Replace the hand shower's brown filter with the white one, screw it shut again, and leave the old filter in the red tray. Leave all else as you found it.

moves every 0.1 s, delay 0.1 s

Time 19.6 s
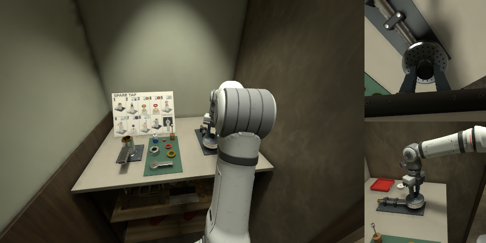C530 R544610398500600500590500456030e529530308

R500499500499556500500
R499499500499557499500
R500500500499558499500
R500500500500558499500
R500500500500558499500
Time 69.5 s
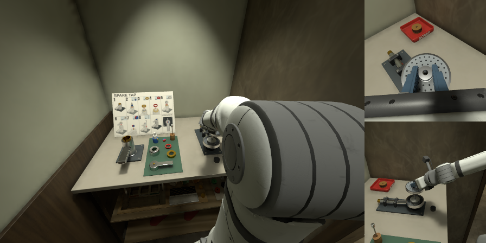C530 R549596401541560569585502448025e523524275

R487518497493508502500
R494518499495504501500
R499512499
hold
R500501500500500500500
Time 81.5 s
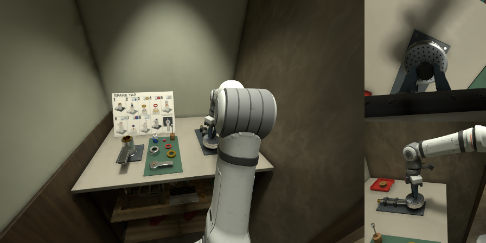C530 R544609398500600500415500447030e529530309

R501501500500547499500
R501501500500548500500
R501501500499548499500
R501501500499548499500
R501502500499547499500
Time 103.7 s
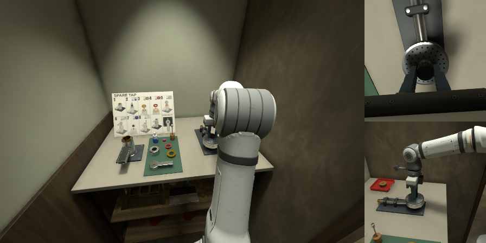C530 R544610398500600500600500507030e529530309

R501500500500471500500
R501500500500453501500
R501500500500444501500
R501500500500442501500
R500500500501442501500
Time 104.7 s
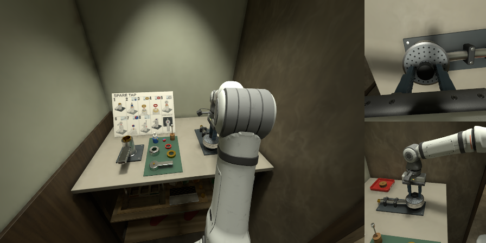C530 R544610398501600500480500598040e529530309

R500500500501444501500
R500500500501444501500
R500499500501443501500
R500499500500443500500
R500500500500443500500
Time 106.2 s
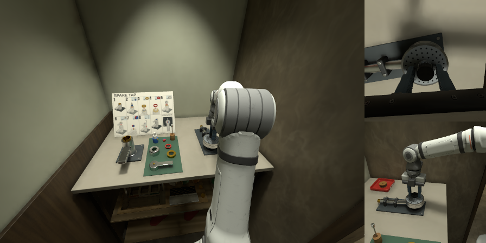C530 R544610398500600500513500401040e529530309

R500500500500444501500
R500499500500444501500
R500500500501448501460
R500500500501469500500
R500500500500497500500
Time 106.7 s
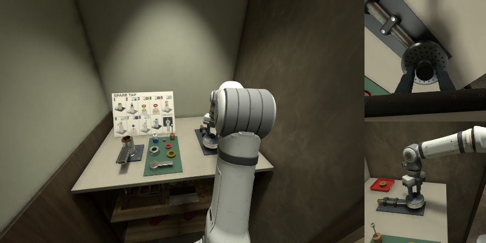C530 R544610398500600500589500454040e529530309

R500500500499524500500
R501500500499542500500
R501500500499551499500
R501500500499553499500
R501500500499552499500
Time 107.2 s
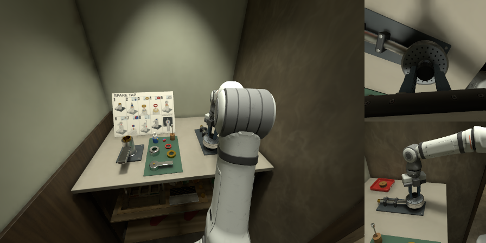C530 R544611398499600500549500413031e529530309

R501500500499552499500
R501500500498552499500
R501500500498552499500
R501500500498552499500
R501500500498552499500
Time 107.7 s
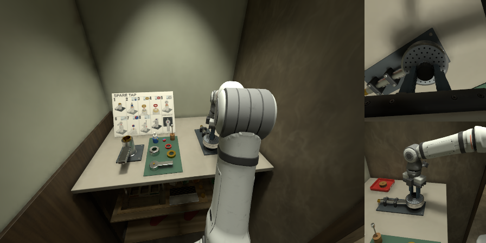C530 R544611398499600501459501409031e529530309

R501500500498552499500
R501500500498551500500
R501500500499545500500
R501500500499537500500
R501500500499533500500
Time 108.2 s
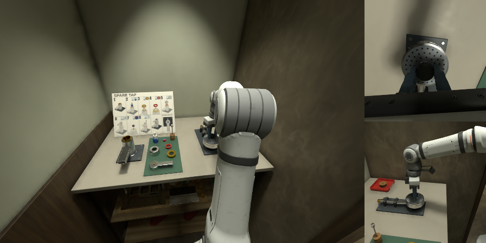C530 R544611398500600501404500473031e529530309

R501500500499532500500
R501500500499532500500
R501500500499532500500
R501499500499532500500
R501499500499532500500
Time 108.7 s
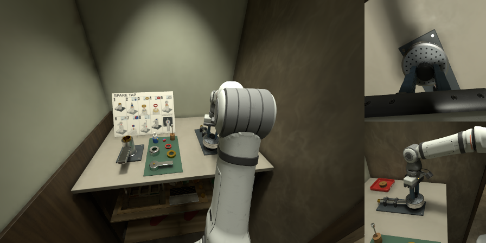C530 R544611398500600501405500530031e529530309

R501499500499532500500
R501499500499532499500
R501499500499532499500
R501499500500532499500
R501499500499532499500
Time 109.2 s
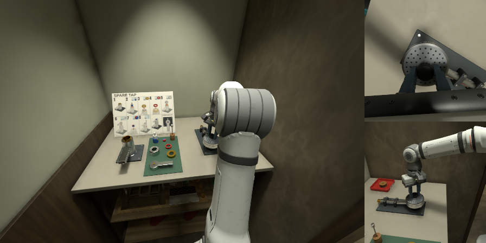C530 R544611398500600500437499577031e529530309

R501499500499532499500
R501499500499532499500
R501499500499532499500
R501499500499531499500
R501499500499531499500
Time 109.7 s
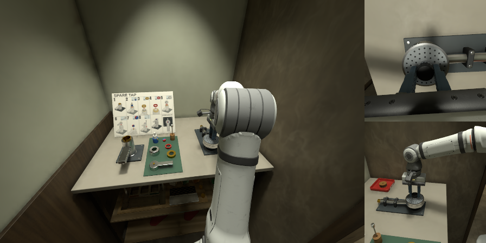C530 R544611398499600501489499599031e529530309

R501499500499532499500
R501499500498532499500
R501499500498532499500
R501499500499532499500
R501499500499532499500
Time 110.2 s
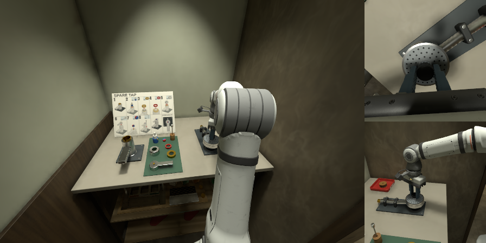C530 R544611398500600501545499589031e529530309

R501499500499532500500
R501499500499532500500
R501499500499533500500
R500499500499533500500
R500499501499532500500
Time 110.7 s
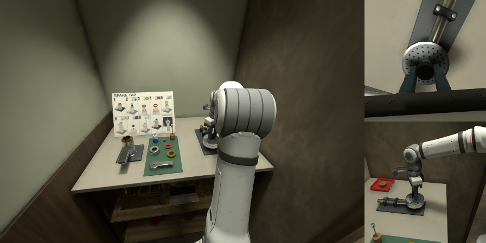C530 R544611398500600500586500551031e529530309

R500499501500525499500
R500500500500500500500
hold
hold
hold
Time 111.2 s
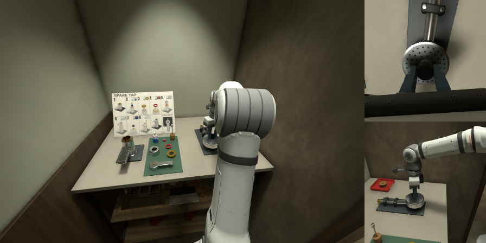C530 R544611398500600500594500535030e529530309

hold
R500500500500498500518
hold
hold
hold
R500500500500499500522
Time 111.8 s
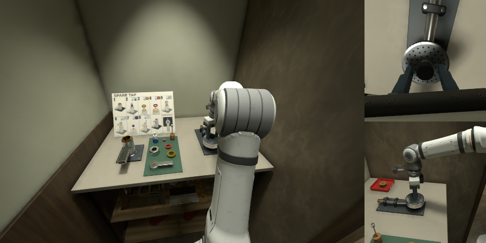C530 R544611398500600500593500536048e529530309

R500496500
R500490500
R500481499503500502500
R501473498507500504500
R502472497511501507500
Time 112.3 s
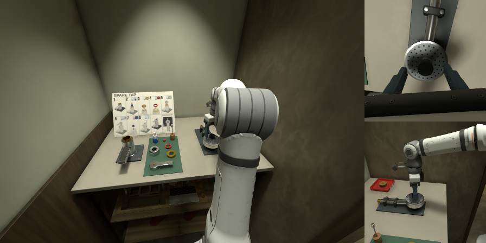C530 R544605398498600502593501537070e529529307

R502478496514501508500
R503484496516500509500
R502486496516500510500
R502488496516500510500
R502489496516500510500
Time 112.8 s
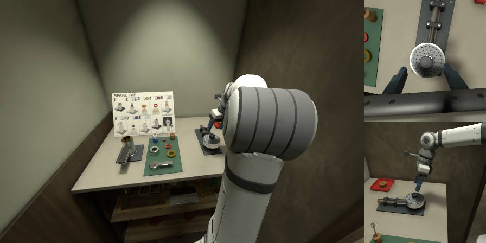C530 R545595396483594528593506537070e528525293

R503488496517500510500
R503488496517500510500
R503489496516500509500
R502489496514500508500
R502492497511500507500
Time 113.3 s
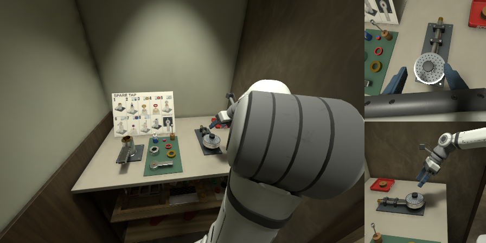C530 R547589394468578554591510540070e526524281

R501494498507500505500
R501497499504500502500
hold
hold
hold
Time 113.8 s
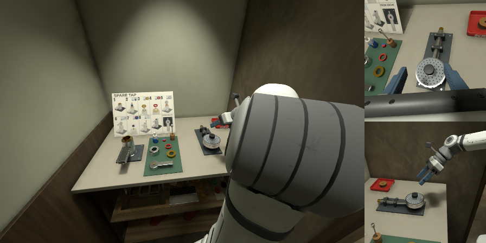C530 R547587393464571561591511541070e525524278

hold
hold
hold
hold
hold
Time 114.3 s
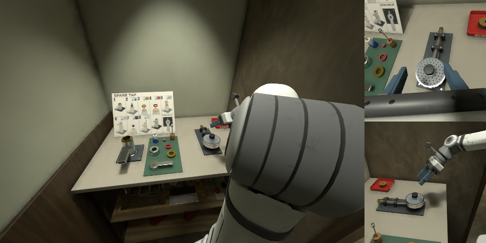C530 R547587393464571561591511541070e525524278

hold
hold
hold
hold
hold
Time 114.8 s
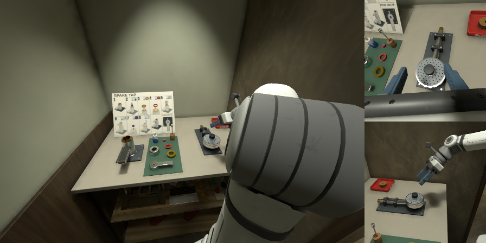C530 R547587393464571561591511541070e525524278

done
